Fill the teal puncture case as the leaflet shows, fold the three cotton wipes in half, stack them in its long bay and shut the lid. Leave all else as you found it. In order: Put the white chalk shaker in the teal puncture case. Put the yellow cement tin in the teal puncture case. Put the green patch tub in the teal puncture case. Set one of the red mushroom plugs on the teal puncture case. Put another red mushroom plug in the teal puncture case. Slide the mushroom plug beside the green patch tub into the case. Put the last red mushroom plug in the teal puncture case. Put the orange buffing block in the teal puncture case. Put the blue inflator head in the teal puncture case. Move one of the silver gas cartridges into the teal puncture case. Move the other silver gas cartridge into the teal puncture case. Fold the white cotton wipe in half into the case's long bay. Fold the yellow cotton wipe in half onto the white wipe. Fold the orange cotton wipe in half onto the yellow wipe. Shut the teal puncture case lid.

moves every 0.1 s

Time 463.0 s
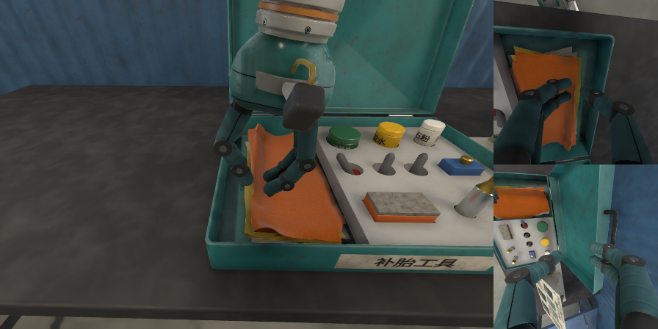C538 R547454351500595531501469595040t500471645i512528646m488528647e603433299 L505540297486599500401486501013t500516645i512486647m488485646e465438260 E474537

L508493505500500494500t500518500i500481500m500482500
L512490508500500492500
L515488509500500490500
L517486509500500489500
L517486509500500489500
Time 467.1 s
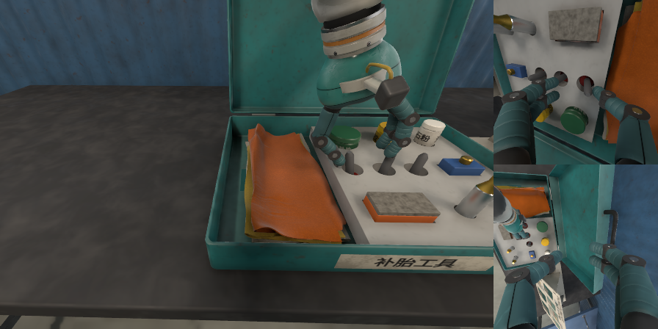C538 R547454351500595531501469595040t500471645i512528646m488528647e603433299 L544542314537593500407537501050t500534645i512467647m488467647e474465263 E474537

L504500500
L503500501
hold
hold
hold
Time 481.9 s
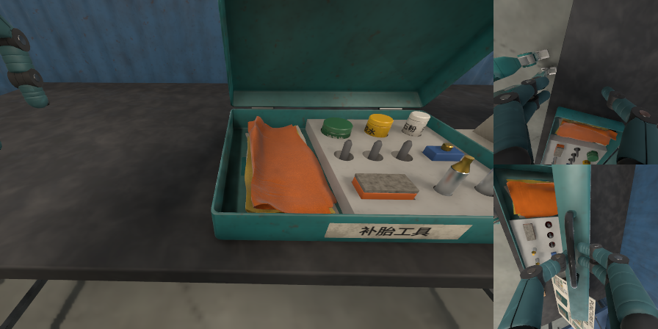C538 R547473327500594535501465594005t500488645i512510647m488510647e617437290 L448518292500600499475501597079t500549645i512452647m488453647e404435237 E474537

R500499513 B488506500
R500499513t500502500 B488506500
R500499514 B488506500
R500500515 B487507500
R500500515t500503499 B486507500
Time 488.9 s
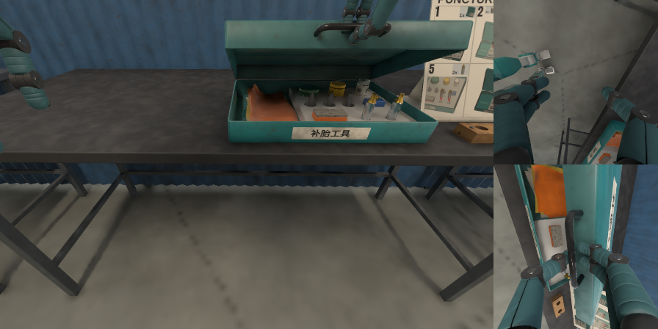C538 R547508350500580560500440580004t500489646i512510647m488510647e618451294 L448518292500600499475501597079t500549645i512452647m488453647e404435237 E474537

R500502499
hold
hold
R500503497501500500500
R500507494502500500500
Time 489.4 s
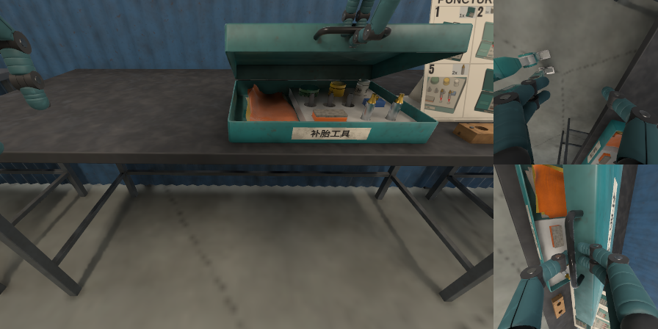C538 R547509349500580560500440580005t500489645i512510647m488510647e618451294 L448518292500600499475501597079t500549645i512452647m488453647e404435236 E474537

R500510493502500500500
R500512494502500500500
R500515493502499500500
R500516493502500500500
R500517493503500500500
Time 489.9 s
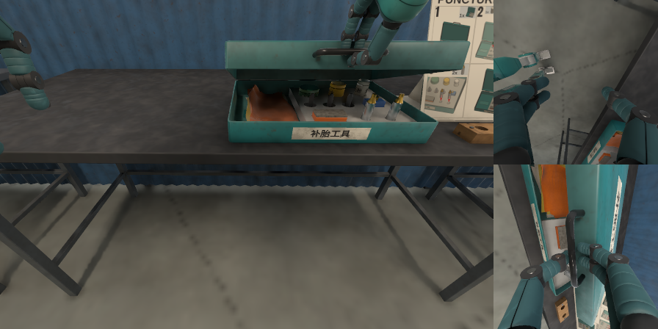C538 R547516346500577563500437577005t500489645i512510647m488510647e618454294 L448518292500600499475501597079t500549645i512452647m488453647e404435236 E474537

R500518493503500500500
R500518493503500500500
R500518494503500500500
R500518495503500500500
R500518495502500500500
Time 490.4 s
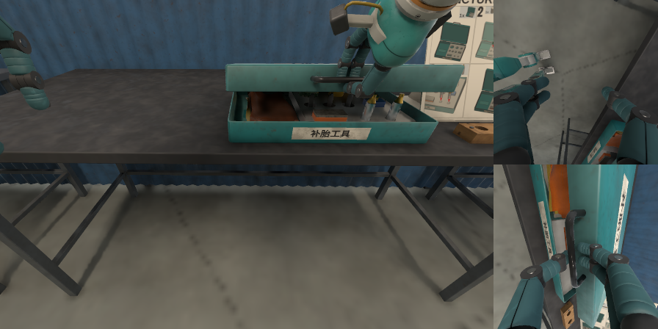C538 R547526342500573568500432573005t500489645i512510647m488510647e617460296 L448518292500600499475501597079t500549645i512452647m488453647e404435236 E474537

R500516496502500500500
R500514497502500500500
R500512497502500500500t500503499e497505503
R500510498
R500505499
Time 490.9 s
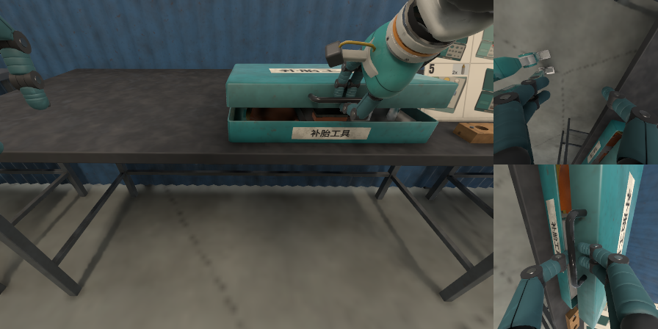C538 R547534341500571570500430571004t500489645i512510647m488510647e616464297 L448518292500600499475501597079t500549645i512452647m488453647e404435237 E474537

hold
hold
hold
R500501499501500500500
R500502499
R500503499
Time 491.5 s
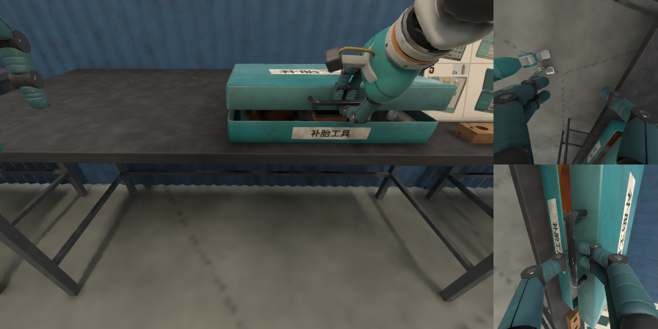C538 R547535341500570571500429570004t500489645i512510647m488510647e616465297 L448518292500600499475501597079t500549645i512452647m488453647e404435237 E474537

R499503500
R499503499
R500503499501500500500
R500504499
R500504499
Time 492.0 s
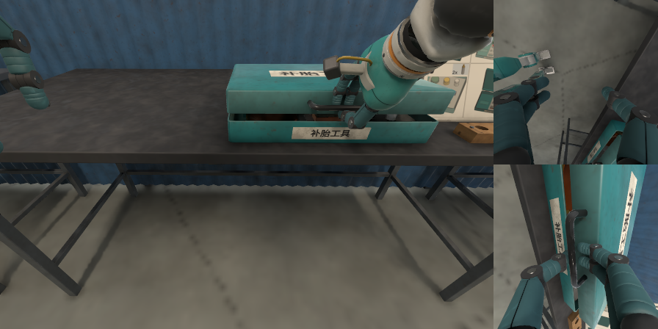C538 R547537340500570572500428570004t500489645i512510647m488510647e616467298 L448518292500600499475501597079t500549645i512452647m488453647e404435237 E474537

R500504500
R500504499501500501500
R500505499
R499505500501500500500
R499504500
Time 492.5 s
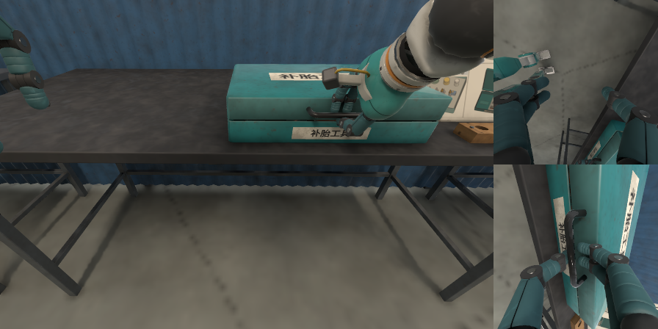C538 R547540340500569573500427569006t500487646i512510647m488510647e615470298 L448518292500600499475501597079t500549645i512452647m488453647e404435237 E474537

R500502500
R500503500t500505498m500501500
R500503500500500500500t500505498
R500503500
R500503500
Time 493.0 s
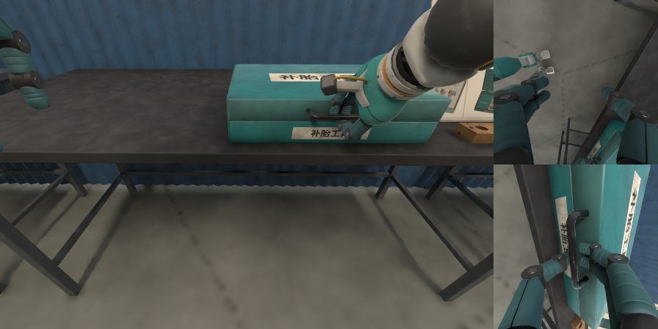C538 R547542340500568573500427568002t500491645i512510647m488510647e615471298 L448518292500600499475501597079t500549645i512452647m488453647e404435237 E474537

hold
Rt500499500m500501500
Rt500498501
Rt500497501
Rt500494501i500504500m500505500 Lt500504500i500497500m500496500
R500500499t500486501i500513500m500515500 Lt500512500i500488500m500488500
